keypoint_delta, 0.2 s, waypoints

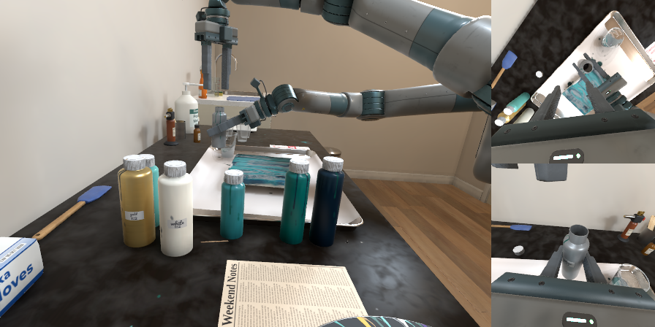R -100 188 936, -88 47 10, 13 2 99, 45. L -86 36 874, 0 100 0, 64 0 77, 63. Camera 325, 2 30 95, 100 -5 0

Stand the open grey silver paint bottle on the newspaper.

R500494463501502512501498497 L505534515501499500498500502
